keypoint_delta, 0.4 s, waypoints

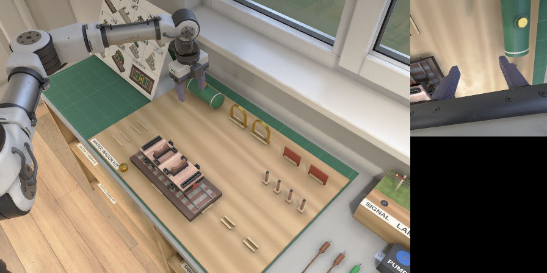R -75 684 783, -1 100 0, 74 0 67, 69. Base. Camera 817, -4 75 66, 100 5 0

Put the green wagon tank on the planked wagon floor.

R535517592503500501503499501
